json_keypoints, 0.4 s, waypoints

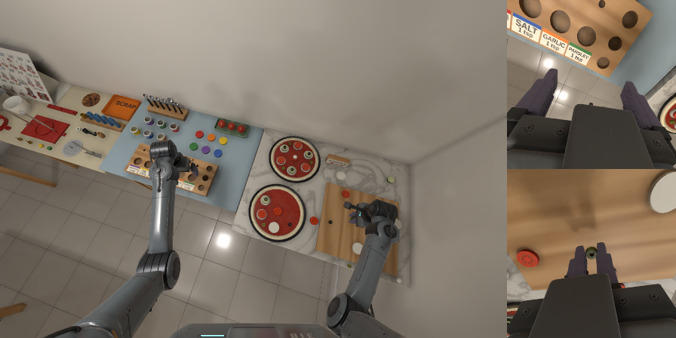R 326 -452 908, 0 0 -100, -97 23 0, 18. L 510 303 1007, 0 0 -100, 0 -100 0, 94. Base. Head 0 68. Camera 217 0 1782, 37 0 -93, 0 -100 0
{"right": {"points": [325.7, -452.1, 1027.6, 344.0, -456.6, 907.6, 307.5, -447.8, 907.6]}, "left": {"points": [509.7, 302.9, 1126.8, 509.7, 245.9, 1006.8, 509.7, 359.9, 1006.9]}, "base": [0.0, 0.0, 0.000], "head": [0.000, 1.188]}

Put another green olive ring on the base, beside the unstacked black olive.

{"right": {"points": [335.2, -289.5, 1025.3, 353.5, -293.6, 905.3, 317.1, -284.9, 905.3]}, "left": {"points": [509.7, 302.8, 1126.8, 509.7, 245.8, 1006.8, 509.7, 359.8, 1006.8]}, "base": [0.0, 0.1, 0.000]}
